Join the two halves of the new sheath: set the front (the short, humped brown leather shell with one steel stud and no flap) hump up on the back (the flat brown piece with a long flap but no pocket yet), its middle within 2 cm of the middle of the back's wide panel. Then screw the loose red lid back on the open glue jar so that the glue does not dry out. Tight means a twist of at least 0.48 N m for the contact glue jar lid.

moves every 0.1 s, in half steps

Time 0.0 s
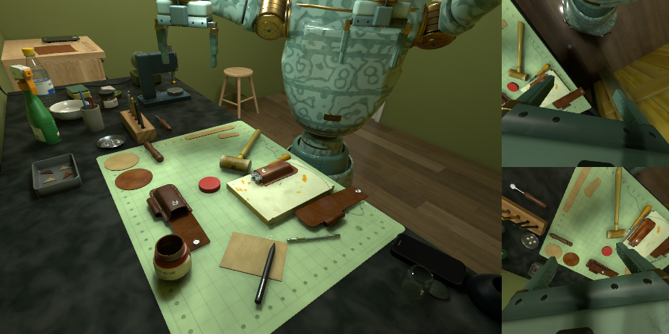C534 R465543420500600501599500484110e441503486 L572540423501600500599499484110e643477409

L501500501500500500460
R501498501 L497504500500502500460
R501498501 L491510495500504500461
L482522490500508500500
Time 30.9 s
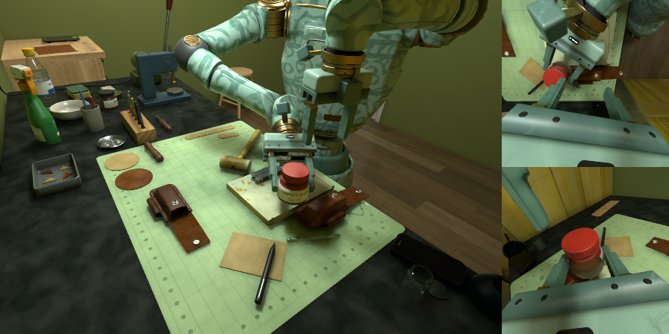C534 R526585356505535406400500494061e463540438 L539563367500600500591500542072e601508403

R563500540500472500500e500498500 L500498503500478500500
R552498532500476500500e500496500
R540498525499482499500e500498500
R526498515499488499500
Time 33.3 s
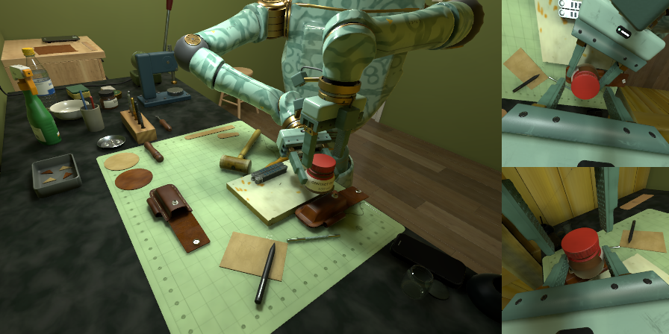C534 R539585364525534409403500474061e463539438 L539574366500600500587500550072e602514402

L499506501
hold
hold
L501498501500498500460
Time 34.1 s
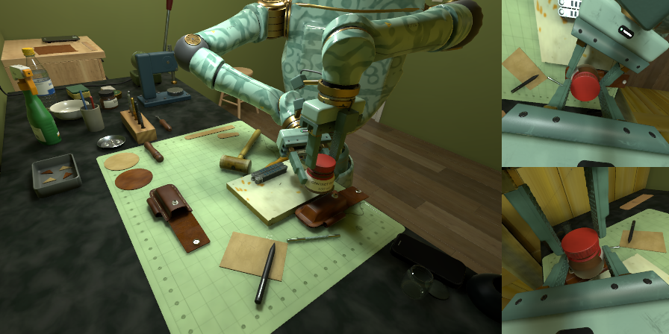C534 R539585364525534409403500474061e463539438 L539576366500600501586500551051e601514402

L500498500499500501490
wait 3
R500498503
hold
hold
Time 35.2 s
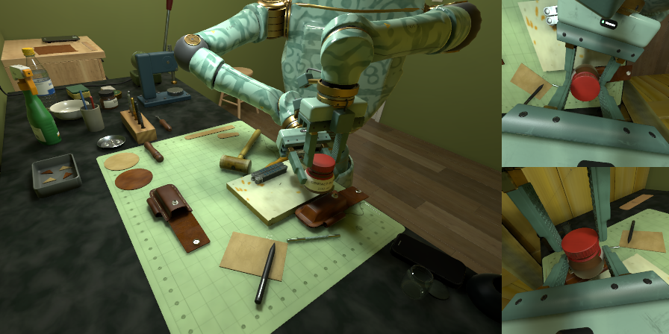C534 R539585364524534409403500474061e463540438 L539576366500600500598500522051e602516402

L501498501499600501500
L499498501500608500500
L499498501499610499500
L499498501499610501500
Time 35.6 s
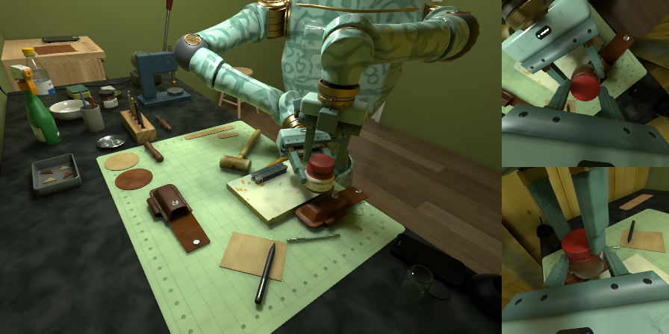C534 R539585364524534409403500474061e463539438 L539576366500600500590500455051e602520402

L499498501500608500500
L499498501500608500500e499508501
L497498503499610501500
L499496501499610501500
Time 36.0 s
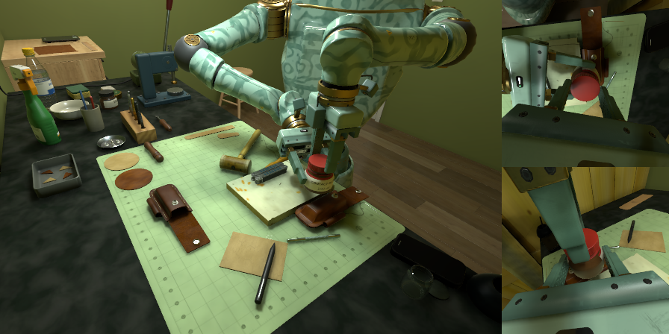C534 R539585364524534409403500474061e463540438 L539576366500600500519500402051e602523401

L499496501499610501500
L497498503499610501500
L499498504499610501500
L499498504500610500500
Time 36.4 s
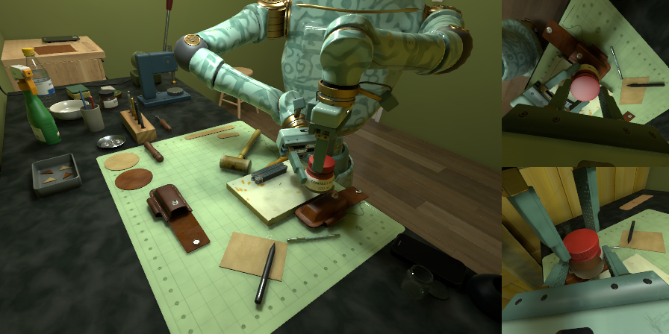C534 R539585364524534409403500474061e463540438 L539576366500600500449500414051e602526402

L497496503500610500500
L497496503499610501500
L499498504499610501500
L500498503500608500500e499504501
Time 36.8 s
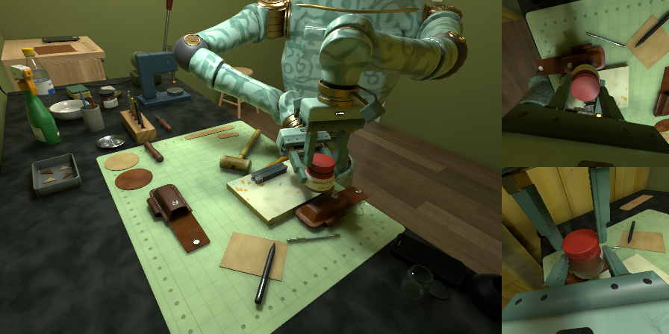C534 R539584365525534409403500474061e463540438 L539576366500600500402500478051e601529402

L500496503500606500500
L500496503500598500500
L500496503501584501500
L500496503501570501500
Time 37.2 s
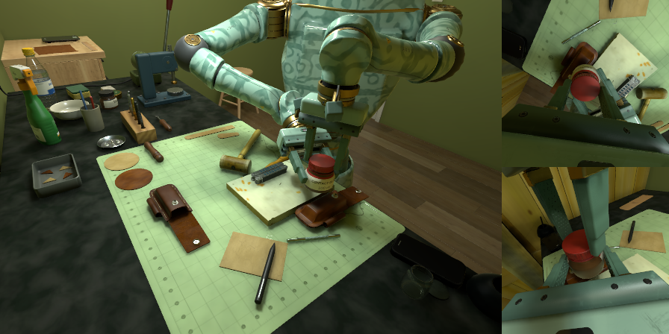C534 R539584364524534409403500474062e463540438 L539576366500600500417500556051e601531403

L500496503500556500500
L501496501500540500500
R499500501500498500490 L501496501500522500500
R501500501500498500490
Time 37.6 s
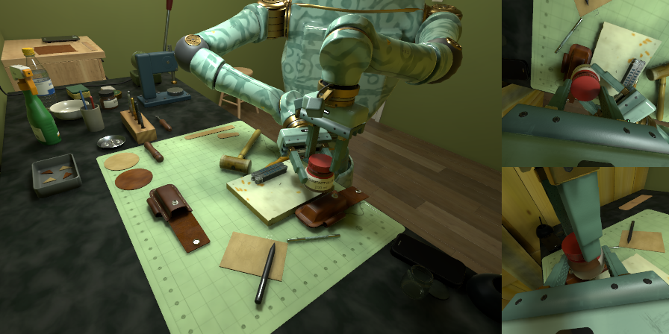C534 R539585364523534409403500475060e463540438 L539576366500600500436500577051e600532403

R501500501500496500490
hold
hold
hold
L501496501500518500500
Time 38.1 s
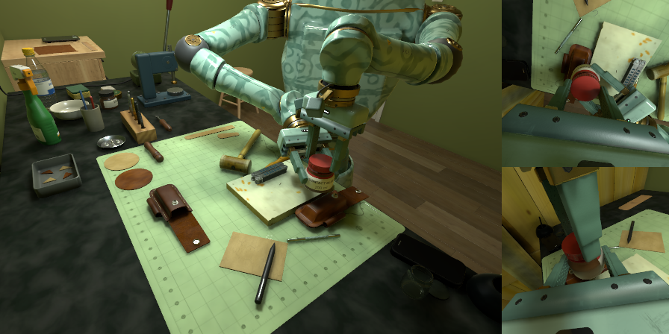C534 R539585364523534409403500475060e463540438 L539576366500600500436500577051e601532403

L501496501500532500500
L501496501500534500500
L503496503499528499500
L503496503499518499500
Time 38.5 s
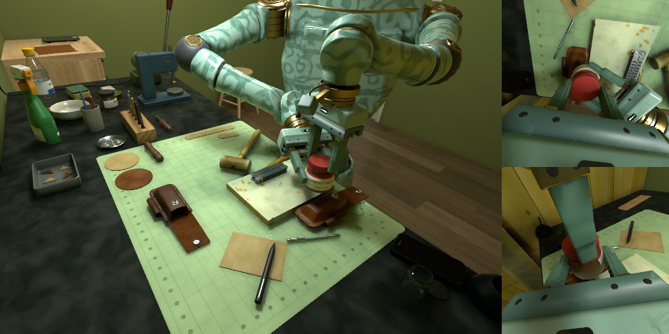C534 R539585364523534409403499476060e464540438 L539576366500600500450500587051e601532403

R500500503
L501498501
hold
L501496501500506500521
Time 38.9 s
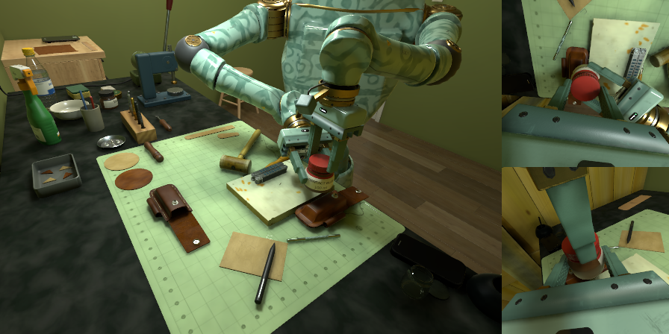C534 R539585364523534409403499475060e463540438 L539576366500600500453500588056e600533403

hold
hold
hold
hold
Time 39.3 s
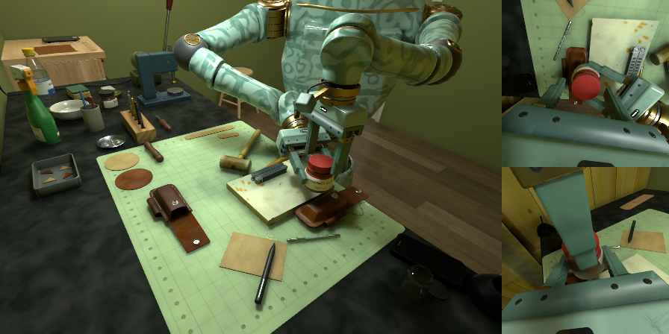C534 R539585364525534410404500473060e463539438 L539575366500600500455500589072e601532403

L500490503
L500476503
L501458501
L501442501
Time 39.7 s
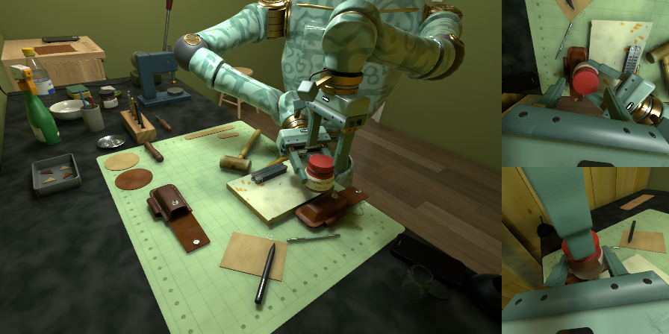C534 R539585364525534409404500473060e463539438 L540569366500600500455500589072e600530403

R494498498500504500500 L504436501
R485498492500508500500 L510434504
R472498483499514499500 L523440504
R456498474499520499500 L534450506
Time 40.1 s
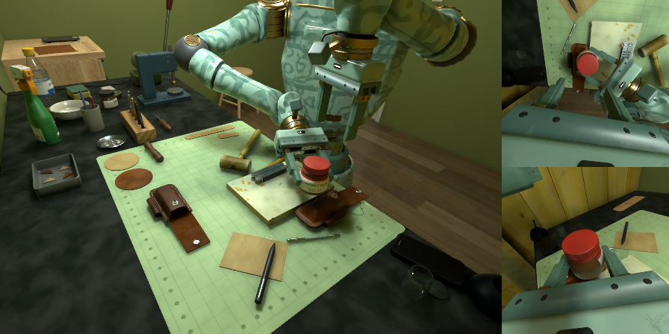C534 R536585362520534408402500479060e463540438 L542557367499600500455500589072e602522402

R441498464500526500500 L543470506
R429496456500532500500 L546486506
R418498451500534500500 L544496507
R410498447500536500500e505496494 L540500509
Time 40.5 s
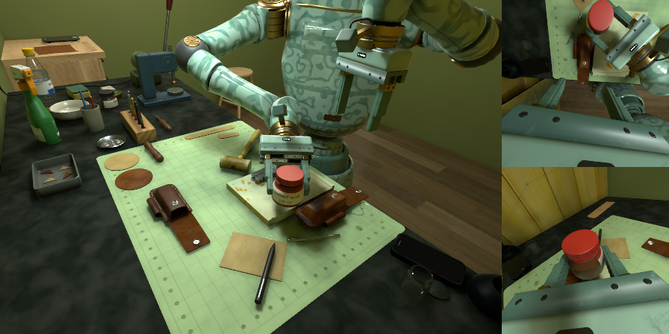C534 R519585351496534406400500504060e463541439 L552553368499600499455500589072e613521397

R408496448500536500500e509494490 L529500507501500499500
R408494448499536501500e512498487 L516498503
R408498448499536501500 L506498502
R408498448500536500500 L503500500
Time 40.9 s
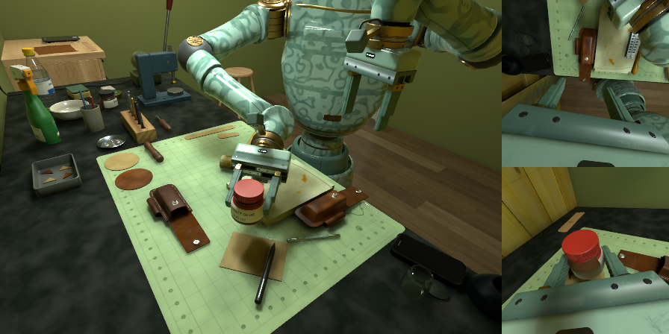C534 R499585339471534411405500531060e466540436 L555553368500600500455500589072e618521396

R409498449500536500500
R411502450500536500500
R415512454500536500500
R424524459500534500500
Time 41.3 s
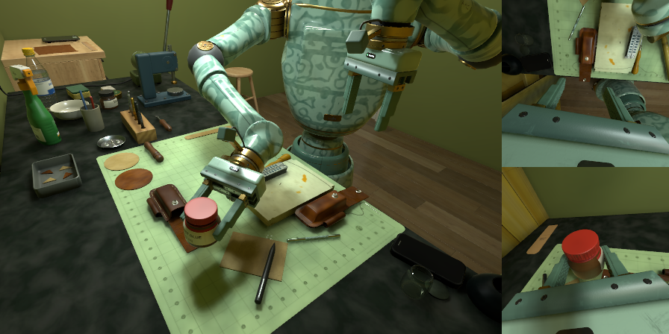C534 R479587328449535422416500555060e473542431 L555553368500600500455500589072e618521396

R438532467499530499500
R453536475499524501500
R469536483499514501500
R483534493500508500500
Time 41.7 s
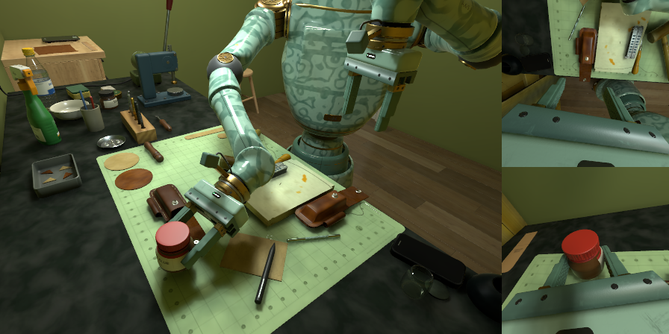C534 R470595322437534430426500567060e485547425 L555553368500600500455500589072e618521396

R493526499500504500500 L500498503
R500516500
R503512500
R500510500
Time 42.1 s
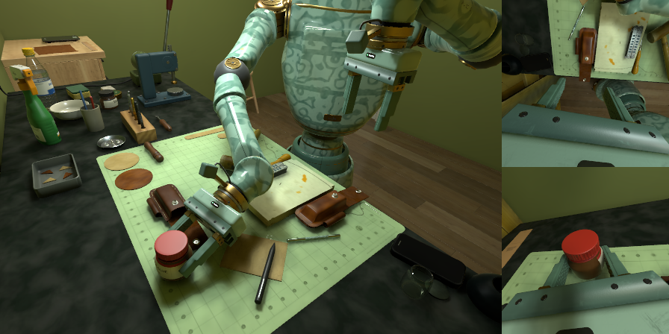C534 R469600322436534431426500568060e490550424 L555553368500600500455500589072e618521396

R501508501
R501504501
hold
hold
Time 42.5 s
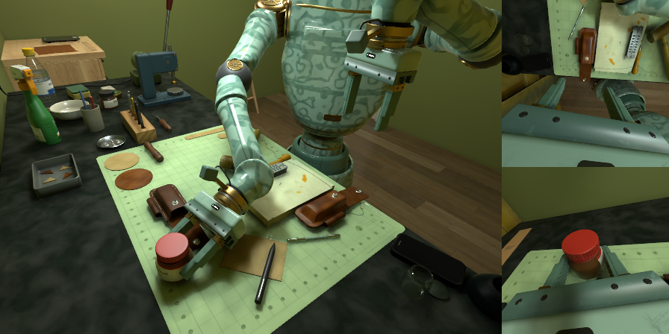C534 R470601322436534431426500568060e491551424 L555553368500600500455500589072e618521396

R501500501500500500522
hold
hold
R499498501
